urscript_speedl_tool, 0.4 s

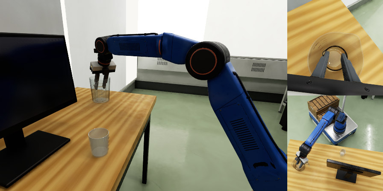R -251 281 929, -26 90 36, 81 0 58, 37. Camera 1130, 1 33 94, 100 -4 0

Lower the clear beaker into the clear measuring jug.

speedl(in_tool([0.002, 0.000, -0.003, 0.00, 0.00, 0.00]), a=5)
rq_move(202)
